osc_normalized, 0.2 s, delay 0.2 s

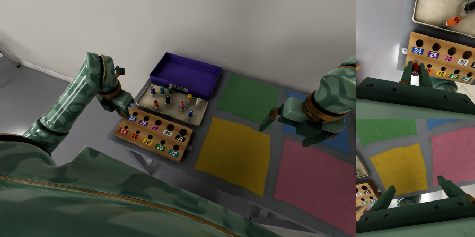R 412 -181 182, 0 0 -100, -1 -100 0, 110. L 328 338 99, 0 0 -100, 0 -100 0, 17. Base. Camera 122 27 578, 48 20 -86, 39 -92 0

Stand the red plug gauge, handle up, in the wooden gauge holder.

[0.000, 0.000, 0.000, 0.000, 0.000, 0.000, -1.00, -0.017, 0.003, -0.058, 0.000, 0.000, 0.000, 0.73, 0.000, 0.000, 0.000]
